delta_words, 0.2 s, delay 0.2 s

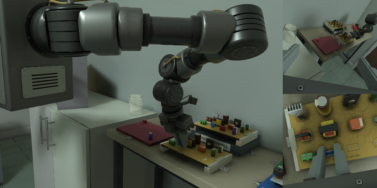R 153 333 774, 32 91 28, 66 0 -76, 16. L -427 54 1134, 94 28 -17, -13 -17 -98, 110. Base. Camera 387, 1 21 98, 100 -3 0

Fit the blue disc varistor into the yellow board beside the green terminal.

R left 1 down 7 close 5 L right 0 B500500500
